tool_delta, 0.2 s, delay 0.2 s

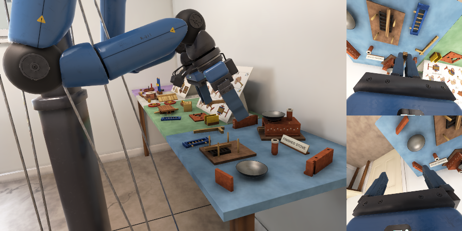R 143 150 544, 46 89 -4, 7 0 100, 94. L 109 186 839, 32 93 16, -36 -3 93, 11. Base. Camera 376, -2 27 96, 100 9 0

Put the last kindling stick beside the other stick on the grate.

R500500500 L562416545505494503498 B500500500
